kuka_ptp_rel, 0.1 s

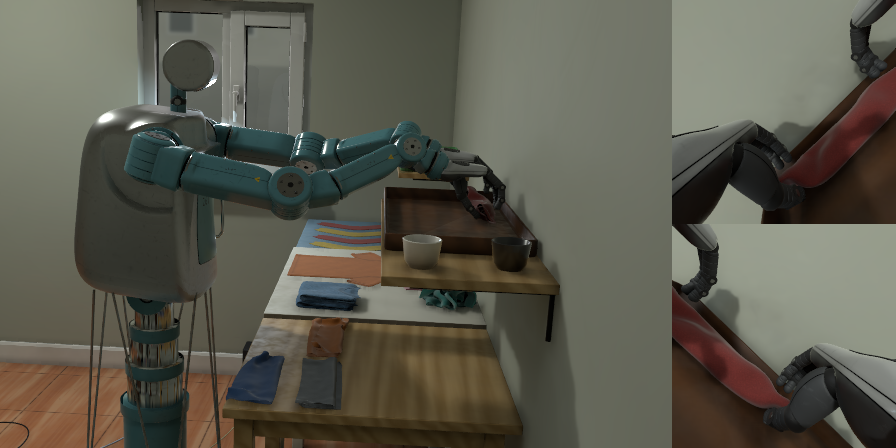R joints 80 4 -35 49 14 -53 25, 787 -127 379, 47 3 -88, 88 5 47, 34, tips 15 21 125, 21 70 125, 4 70 125. L joints 86 1 -47 40 19 -48 31, 790 80 380, 47 -4 -88, -88 8 -47, 35, tips 15 -20 125, 21 -70 125, 4 -70 125. Torso joints 324. Base. Camera 524 -1958 710, -4 98 -21, 100 5 4

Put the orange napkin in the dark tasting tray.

R: PTP_REL {A1 -0.32, A2 0.48, A3 0.06, A4 2.08, A5 -0.39, A6 -1.01, A7 0.36}
R: GRIP(33.0)
L: PTP_REL {A1 -0.55, A2 0.83, A3 0.01, A4 2.73, A5 -0.76, A6 -1.10, A7 0.94}
L: GRIP(32.6)
L: SET_thumb({thumb_x -0.1, thumb_y -1.3, thumb_z -0.8})
